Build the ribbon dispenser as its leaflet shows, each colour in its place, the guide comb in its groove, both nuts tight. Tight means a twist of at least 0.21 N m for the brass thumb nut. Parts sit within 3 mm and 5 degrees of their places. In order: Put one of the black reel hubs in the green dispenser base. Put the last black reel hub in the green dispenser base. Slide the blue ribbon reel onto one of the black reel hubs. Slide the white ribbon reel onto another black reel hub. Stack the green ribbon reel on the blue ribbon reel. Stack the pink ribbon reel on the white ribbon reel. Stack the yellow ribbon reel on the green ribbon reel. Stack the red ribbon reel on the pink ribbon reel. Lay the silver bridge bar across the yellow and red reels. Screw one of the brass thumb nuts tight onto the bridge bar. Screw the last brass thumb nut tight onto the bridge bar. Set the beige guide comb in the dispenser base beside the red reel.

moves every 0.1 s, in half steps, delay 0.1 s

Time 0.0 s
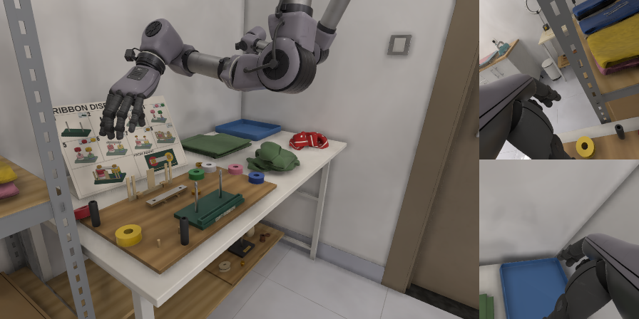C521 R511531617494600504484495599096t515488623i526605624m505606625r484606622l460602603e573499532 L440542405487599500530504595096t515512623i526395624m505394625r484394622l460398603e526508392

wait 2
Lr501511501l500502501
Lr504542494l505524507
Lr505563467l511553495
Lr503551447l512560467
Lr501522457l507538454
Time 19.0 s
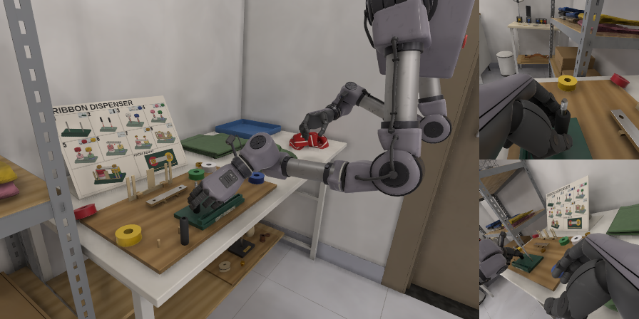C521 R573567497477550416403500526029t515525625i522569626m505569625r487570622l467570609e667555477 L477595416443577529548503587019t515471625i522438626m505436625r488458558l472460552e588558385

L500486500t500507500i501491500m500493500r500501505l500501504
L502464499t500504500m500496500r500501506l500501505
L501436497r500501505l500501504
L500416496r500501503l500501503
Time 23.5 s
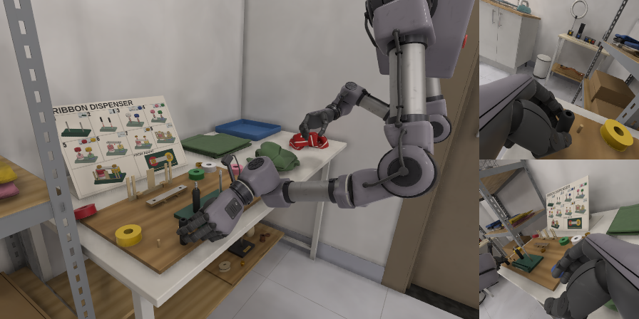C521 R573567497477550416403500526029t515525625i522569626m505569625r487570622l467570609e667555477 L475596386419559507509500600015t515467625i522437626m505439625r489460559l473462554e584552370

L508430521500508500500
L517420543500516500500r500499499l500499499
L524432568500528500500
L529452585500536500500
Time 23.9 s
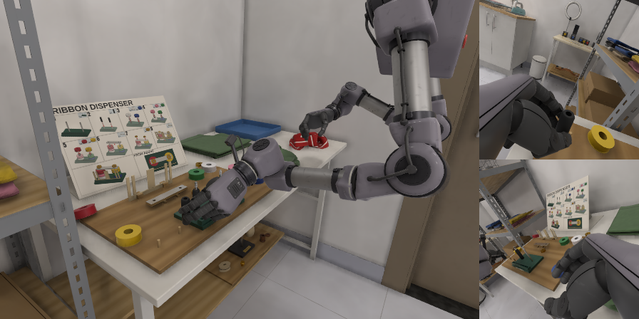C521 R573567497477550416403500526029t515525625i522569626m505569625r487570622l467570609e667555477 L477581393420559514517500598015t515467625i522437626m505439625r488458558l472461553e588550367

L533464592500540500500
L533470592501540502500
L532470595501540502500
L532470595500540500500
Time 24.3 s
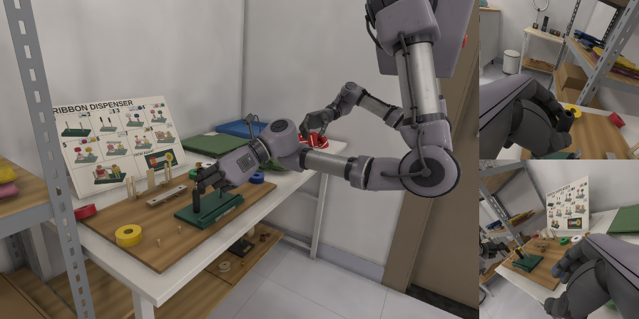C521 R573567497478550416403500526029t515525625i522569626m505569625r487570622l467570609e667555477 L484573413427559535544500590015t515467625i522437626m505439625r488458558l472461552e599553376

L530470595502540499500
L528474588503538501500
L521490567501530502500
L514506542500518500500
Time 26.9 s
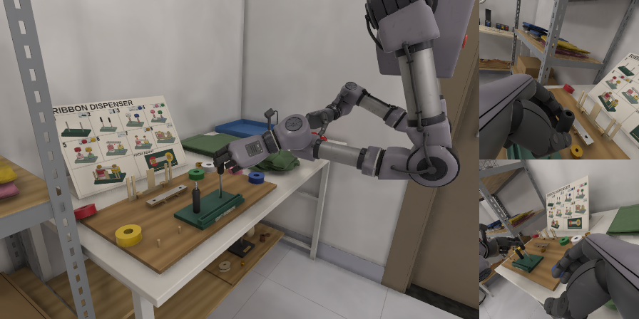C521 R573567497477550416403500526029t515525625i522569626m505569625r487570622l467570609e667555477 L492573437441561553571508570015t515467625i522437626m505439625r488458558l472461552e611555393

hold
L500522500
L500546500
L500564500
L500566500
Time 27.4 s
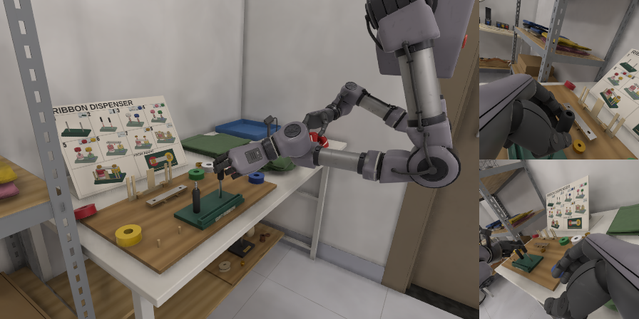C521 R573567497477550416403500526029t515525625i522569626m505569625r487570622l467570609e667555477 L492581437441561553570508571015t515467625i522437626m505439625r488458558l472461552e610555391

L500562500
L500550500
L500536500
L500526500t500494498i500504499m500503499
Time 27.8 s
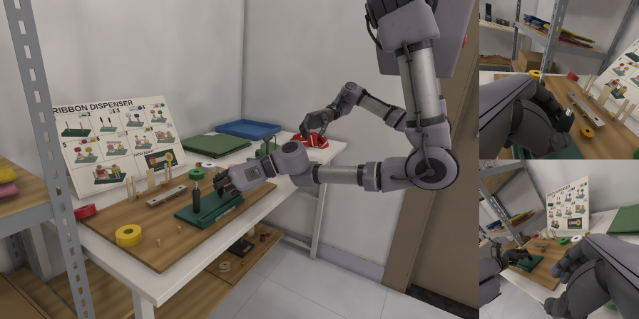C521 R573567497477550416403500526029t515525625i522569626m505569625r487570622l467570609e667555477 L492593437440561553570508571015t515467625i522437626m505439625r488458558l472461552e607555389

L500514500500498500500t500498500i500501500m500501500
L503506501500496500500t500501500i500499500m500499500
hold
Lt500501500i500499500m500499500
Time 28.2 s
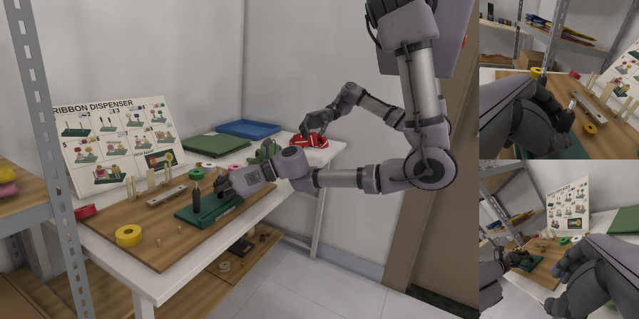C521 R573567497477550416403500526029t515525625i522569626m505569625r487570622l467570609e667555477 L493594437439560552569508572017t515469625i522435626m505437626r488458558l472461552e607555390

Lt500501500i500499500m500499500
Lt500503500i500497500m500497500
L500500500t500507500i501494500m500493500r500501502l500501502
L500488500t500507500i501494500r500501505l500501504
L500466500i500497500r500501506l500502505
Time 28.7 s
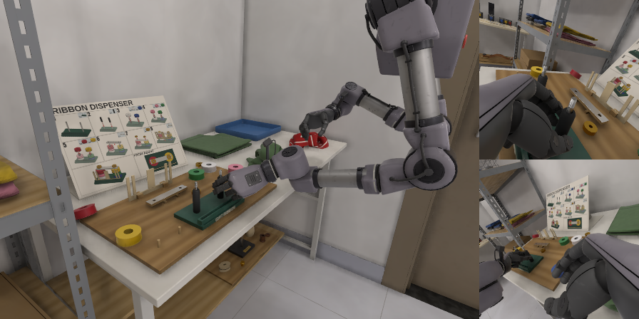C521 R573567497477550416403500526029t515525625i522569626m505569625r487570622l467570609e667555477 L493594437440561552569508572029t515475625i523430626m505431626r488459560l473461554e607555390

L501438502499502498500r500501505l500501504
L501414504497506499500r500501503l500501503
L505410507497514499500r500500502l500500502
L509420512497526499500
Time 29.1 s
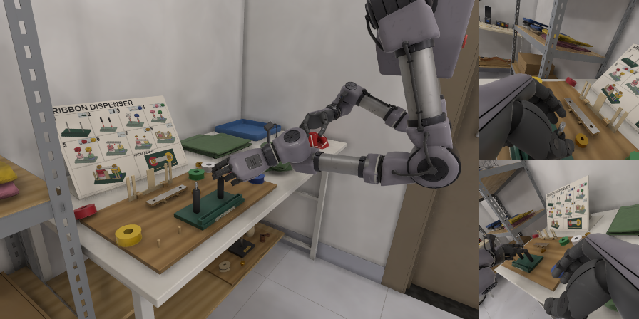C521 R573567497477550416403500526029t515525625i522569626m505569625r487570622l467570609e667555478 L493578438443562554573508568032t515477625i523429626m505430626r489460565l473463559e611554392

L512446515497534497500t500502500i500499500m500498500r500500501
L513468517497536497500t500505500i500495500m500495500
L511486517497538497500t500509500i501492500m500492500
L511498517495538498500t500511500i501490500m500490500
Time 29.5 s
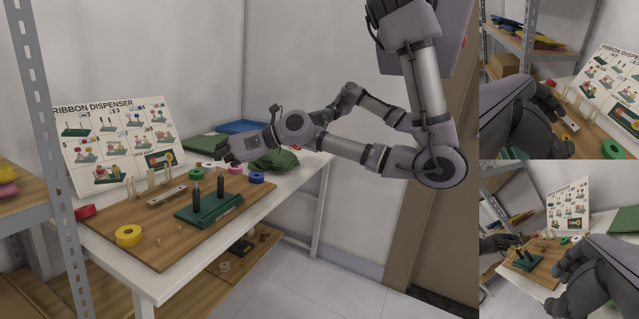C521 R573567497477550416403500526029t515525625i522569626m505569625r487570622l467570609e667555478 L496570442460564566588507546041t515481625i523425626m505425626r489460566l473462559e610553386

L513506517495536498500t500511500i501489500m500489500
L513512517496536495500t500511500i501489500m500489500
L514516518496538495500t500510499i501491499m500490499
L512518521497538497500
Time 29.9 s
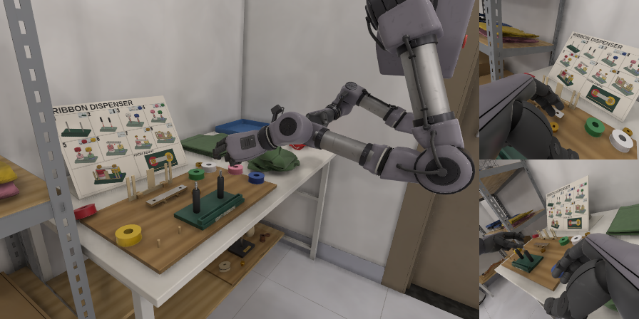C521 R573567497477550416403500526029t515525625i522569626m505569625r487570622l467570609e667555478 L500573447483567572598506517071t515496625i524410625m505410625r489460566l473462559e603551375

L516522524497536497500
L520526529496536495500i500499500
L524530534496538495500
L528534539496536495500
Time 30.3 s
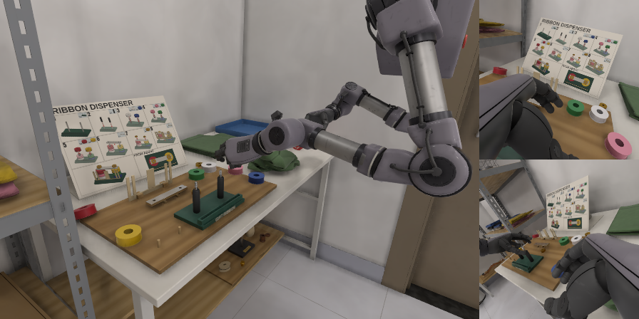C521 R573567497477550416403500526029t515525625i522569626m505569625r487570622l467570609e667555477 L506579453505570572599504490075t515498624i525409625m505408625r489460566l473462559e597551370

L535540546496536495500
L541546557496534495500
L540546553499528496500
L534536543499518498500
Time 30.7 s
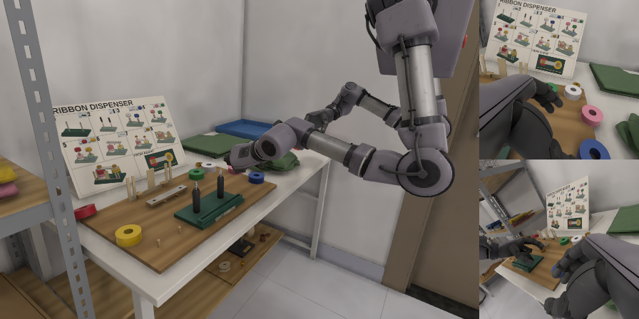C521 R573567497477550416403500526029t515525625i522569626m505569625r487570622l467570609e667555477 L514587463521571568595501470075t515498624i525409625m505408625r489460566l473462559e597555380

L521522526499510498500
L509510512
hold
hold
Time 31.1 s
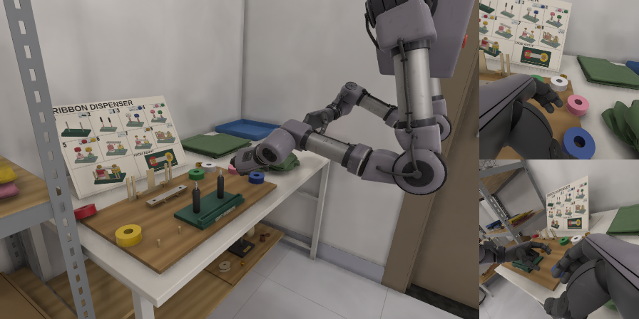C521 R573567497477550416403500526029t515525625i522569626m505569625r487570622l467570609e667555477 L517590466524571567594500466075t515498624i525409625m505408625r489460566l473462559e599556385

hold
L504514509
L507530519
L511540528
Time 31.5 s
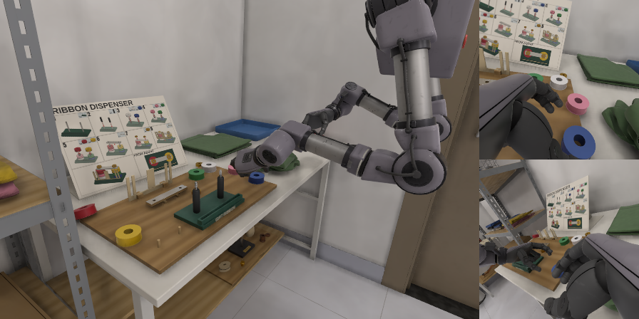C521 R573567497477550416403500526029t515525625i522569626m505569625r487570622l467570609e667555477 L517593468524570567594500466075t515498624i525409625m505408625r489460566l473462559e600557388

L512544530
L510540526497500499500
L507532519t500496500i500503500m500502500
L506528515t500493500i499506500m500505500
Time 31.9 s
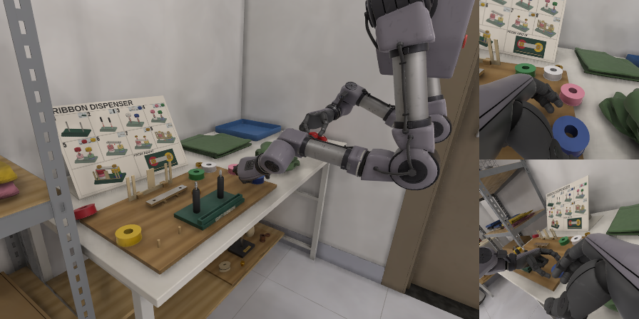C521 R573567497477550416403500526029t515525625i522569626m505569625r487570622l467570609e667555477 L519601474525571566594500466074t515498624i524409625m505409625r489460566l473462559e603558396

L505522513i499506500m500505500
L504514509t500494500i499506500m500505500
Lt500494500i499506500m500505501
Li499505500m500505501
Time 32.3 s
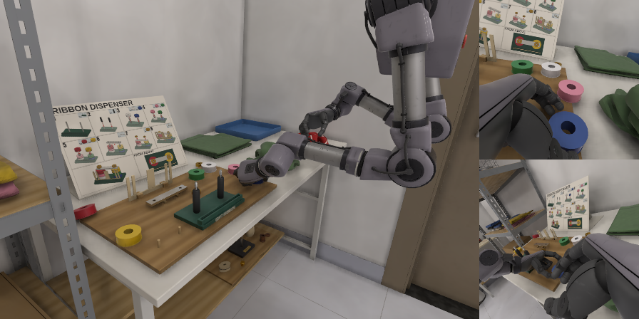C521 R572567496477550416403500526029t515525625i522569626m505569625r487570622l467570609e667555477 L519603475523571566594501466059t515490624i524417625m505414624r489460566l473462559e603558399

Lt500495500i499505500
Lt500501500i500500501
L509504501m500504501
L509498501
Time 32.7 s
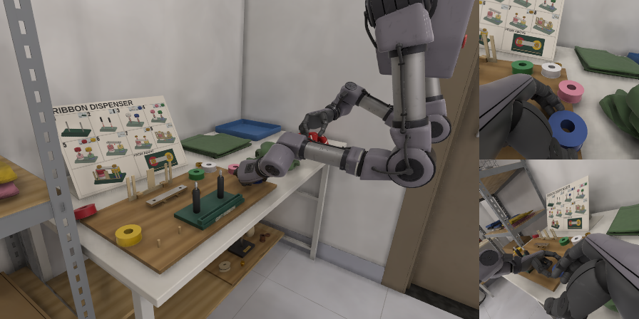C521 R572567497477550416403500526029t515525625i522569626m505569625r487570622l467570609e667555477 L519603475523571566594501466058t514489624i524418626m505415625r489460566l473462559e603558399

L507498502i500499500m500505501
Li500499499m500505500
Lm500505500
L500496500m500505500
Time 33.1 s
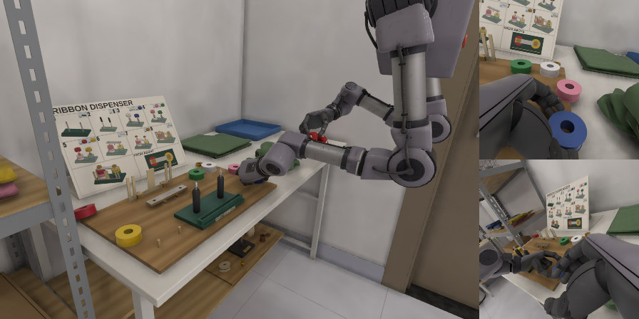C521 R573567497477550416403500526029t515525625i522569626m505569625r487570622l467570609e667555477 L520603476524571566594500466056t514490624i524418625m505420625r489460566l473462559e603558399

L499476498500498500500m500505500
L495454493500494500500m500505500
L487448477500484500500m500505500
L476450460500470500500m500505500
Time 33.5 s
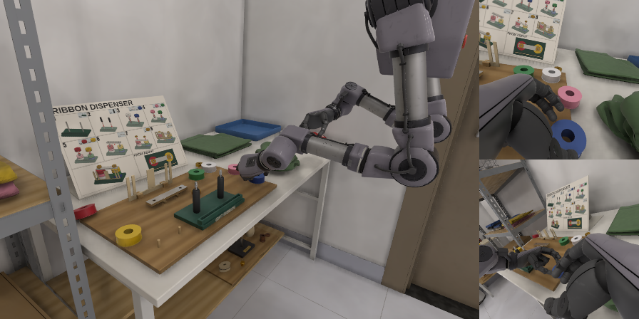C521 R573567497477550416403500526029t515525625i522569626m505569625r487570622l467570609e667555477 L519595473521571567596500471053t514490624i524417625m505426625r489460566l473462559e606557398

L471454451501464502500m500505500
L471458451501462502500m500505500
L472458455500462500500m500505500
L472458455500460500500m500505500
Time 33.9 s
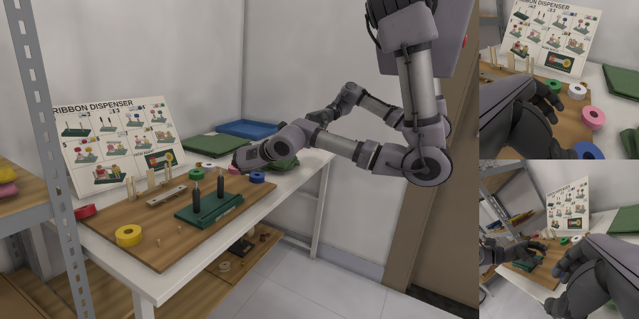C521 R573567497477550416403500526029t515525625i522569626m505569625r487570622l467570609e667555478 L511584462499571570600500501049t514489624i524417625m505433625r489460566l473462559e610555396

L471458453501460502500m500505500
L471460453499460503500m500505500
L470460456498460501500m500505500
L470458456500460500500m500505500
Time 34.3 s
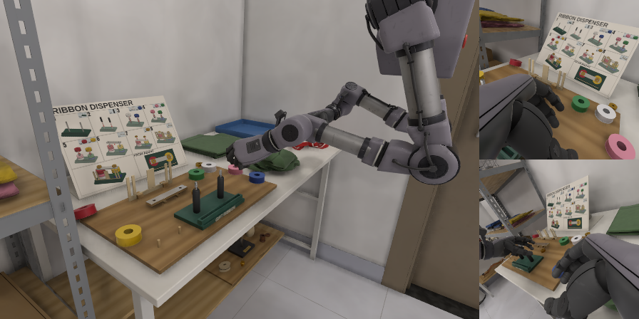C521 R573567497477550416403500526029t515525625i522569626m505569625r487570622l467570609e667555477 L505577453481571567596500527046t514489624i524417625m505439625r489460566l473462559e613555397

L470458456500460500500m500505500
L470458456499460503500m500505500
L468460455499460503500m500505500
L468472457498462501500m500505500
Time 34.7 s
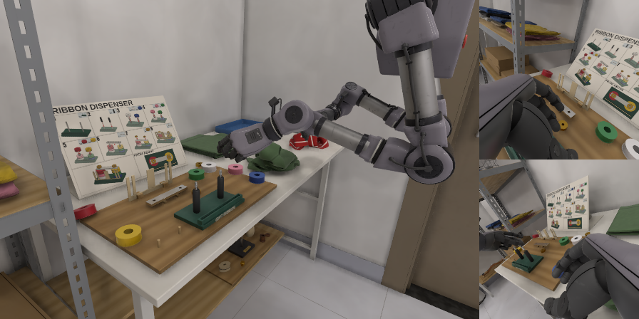C521 R573567497477550416403500526029t515525625i522569626m505569625r487570622l467570609e667555477 L498568443462571559585501553043t514489624i524417625m505445626r489460566l473462559e611556399

L470498456498462501500t501495500i500502500m500501499
L475528463500468500500t501489500i500505500m500502498r500500499l500500499
L485546478500480500500t500495500i500503500m500502500r500500501l500500501
L493546492t500495500i500505500r500500501
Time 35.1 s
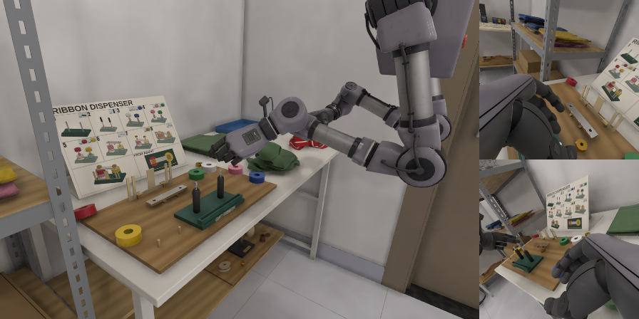C521 R573567497477550416403500526029t515525625i522569626m505569625r487570622l467570609e667555477 L492572435450571550572501570032t515482624i523421625m505448624r489460566l473462559e607557396

L497530499t500495500i500505500l500500501
L500512500
Lt500495500i500505500r500500499
Lt500495500i500504500
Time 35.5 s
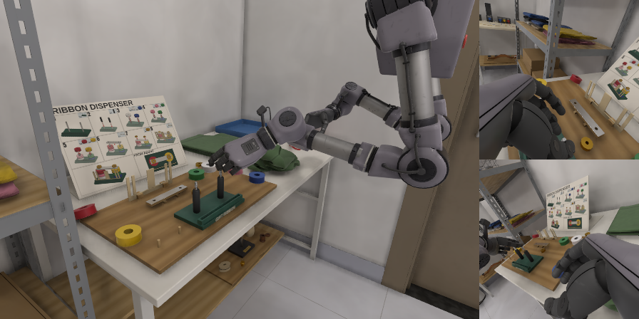C521 R573567497477550416403500526029t515525625i522569626m505569625r487570622l467570609e667555477 L492575435450571549571501570023t515477624i523427625m505449625r489460566l473462560e607556395

Lt500495500i500504500
Lt500495500i500504500
L501486502500502500500t500495500i500504500
L501466504500504500500t500498500i499506500m500498500
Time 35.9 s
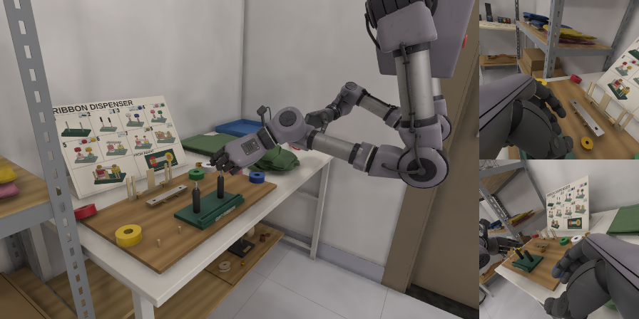C521 R573567497477550416403500526029t515525625i522569626m505569625r487570622l467570609e667555477 L492575435450571549571501570016t515471624i522431625m505449625r489460566l473462560e607556395

L505464507500514500500t500503500i500501500m500483500
L509482513500528500500t500507500i500496500m500480500
L513498517500536500500t500510500i501491500m500480500
L513508517500540500500t500511500i501489500m500486500
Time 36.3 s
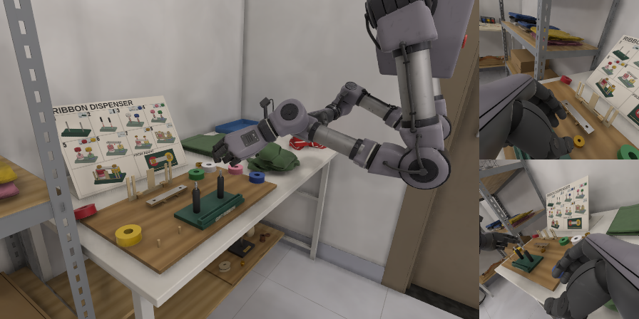C521 R573567497477550416403500526029t515525625i522569626m505569625r487570622l467570609e667555478 L494570438460571557582501557032t515477624i523429625m505430625r489460566l473462560e606556390

L512512519500540500500t500511500i501489500m500488500
L512514519499540498500t500511500i501489500m500489500
L512514519501540497500t500512500i501489500m500489500
L514514518502540499500t500511500i501490500m500490500
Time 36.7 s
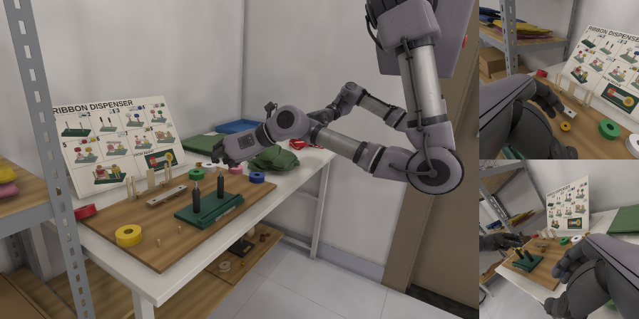C521 R573567497477550416403500526029t515525625i522569626m505569625r487570622l467570609e667555478 L498573443478572566595501530060t515490624i524415625m505415625r489460566l473462560e601553377

L514514520500540500500
L516516524500540500500
L517518528502540499500
L518520530501540497500
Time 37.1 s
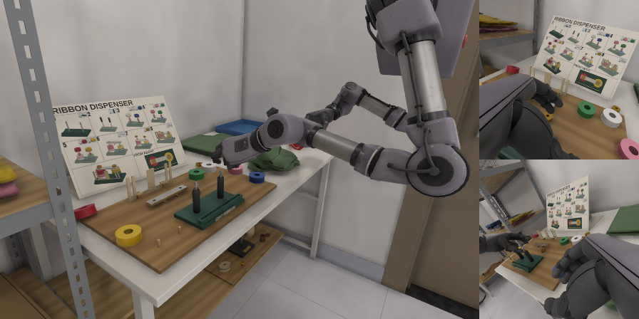C521 R573567497477550416403500526029t515525625i522569626m505569625r487570622l467570609e667555477 L502576448498571570600501502074t515498624i525409625m505409625r489460566l473462560e595549368

L523524536499540498500
L527528543500538500500
L538536554501538497500
L543540563501538497500
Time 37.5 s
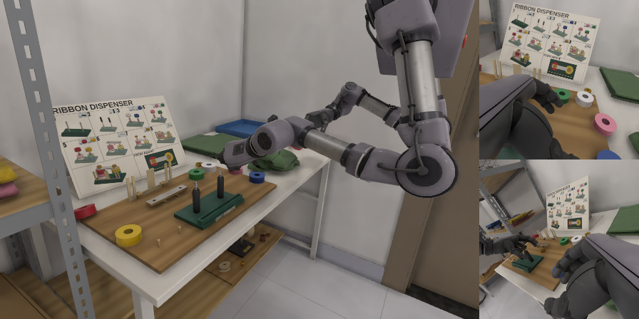C521 R573567497477550416403500526029t515525625i522569626m505569625r487570622l467570609e667555477 L509582457518571568596500474074t515498624i525409625m505409625r489460566l473462560e591552371

L541538561500530500500
L535530551500522500500
L523518532499512498500
L509508512
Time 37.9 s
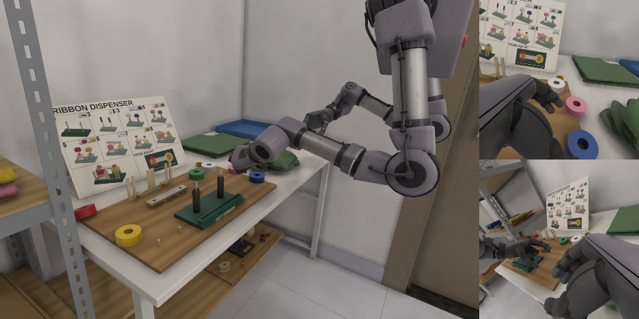C521 R573567497477550416403500526029t515525625i522569626m505569625r487570622l467570609e667555477 L516589467530571564591500458074t515498624i525409625m505409625r489460566l473462560e594556383

hold
hold
L501502502
L504514511
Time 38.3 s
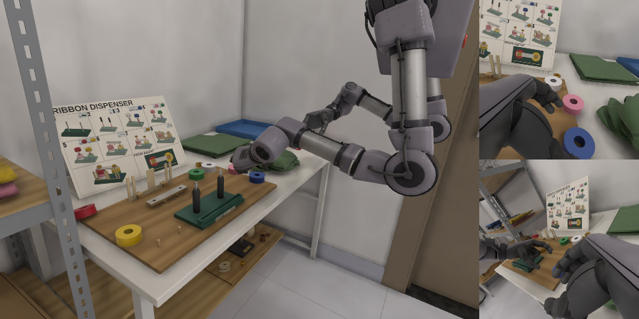C521 R573567497477550416403500526029t515525625i522569626m505569625r487570622l467570609e667555477 L517589468530571564591500458074t515498624i525409625m505409625r489460566l473462560e594557384

L511528522
L513538529
L514542531
L512538525
